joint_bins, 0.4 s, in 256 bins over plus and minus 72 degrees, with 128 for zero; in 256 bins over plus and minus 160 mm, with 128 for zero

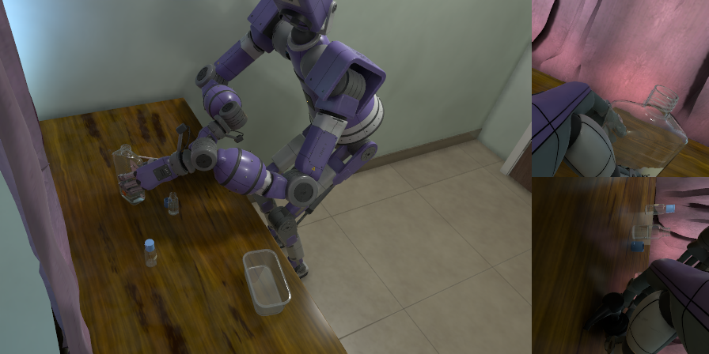R joints 70 22 -76 120 -14 -86 8, 488 0 22, 62 -45 -64, 58 81 0, 25, tips 15 28 124, 22 68 125, 4 67 124, -12 63 122. L joints 61 22 -22 100 23 -54 77, 662 93 104, 40 -72 -57, -88 -48 0, 45, tips 16 -15 125, 21 -74 125, 4 -75 125, -13 -75 121. Torso joints 329. Camera 836 1012 958, -41 -61 -67, -88 46 12

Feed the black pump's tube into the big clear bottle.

139 123 142 139 153 111 118 25 128 128 128 128 128 128 128 128 128 128 128 128 126 143 129 141 157 126 115 79 128 130 129 128 127 128 129 127 128 128 128 128 129
